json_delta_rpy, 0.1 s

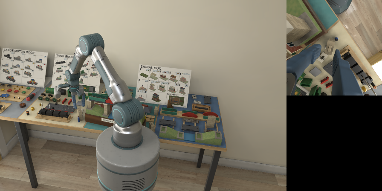R 528 273 111, 0 0 -100, -20 98 0, 39. Base. Camera -990 197 1102, 83 -22 -52, -23 -97 5

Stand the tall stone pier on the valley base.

{"arm": {"position": {"x": 0.6, "y": -0.5, "z": -10.6}}}
